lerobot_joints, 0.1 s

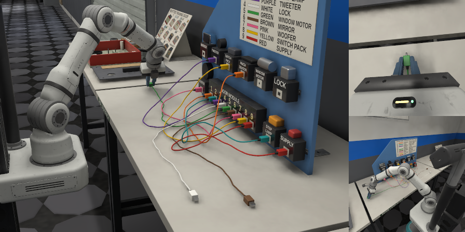R joints -36 37 86 37 44 -78, 551 468 27, 1 52 -85, 100 -1 0, 17. Torso joints 365. Base. Camera 36 -1516 604, 29 90 -34, 95 -31 -1
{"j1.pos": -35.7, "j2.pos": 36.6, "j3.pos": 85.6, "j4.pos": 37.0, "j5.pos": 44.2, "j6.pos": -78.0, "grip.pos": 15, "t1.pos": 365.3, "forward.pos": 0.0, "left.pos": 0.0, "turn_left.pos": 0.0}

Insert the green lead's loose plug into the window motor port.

{"j1.pos": -35.6, "j2.pos": 34.0, "j3.pos": 83.1, "j4.pos": 34.2, "j5.pos": 48.4, "j6.pos": -74.0, "grip.pos": 0, "t1.pos": 365.3, "forward.pos": 0.0, "left.pos": 0.0, "turn_left.pos": 0.0}
